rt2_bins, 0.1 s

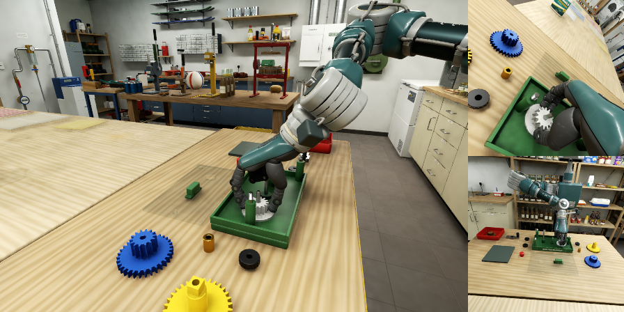R 492 -48 37, 0 0 -100, 100 0 0, 40, tips 14 18 124, 24 72 126, 6 74 125, -10 43 57, -22 41 51. Base. Camera 383 331 290, 35 -86 -37, -93 -38 -1

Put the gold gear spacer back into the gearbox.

0 128 128 128 128 128 128 116 129 129 128 128 128 128 128 128 128 128 127 131 129 127 131 128 128 128
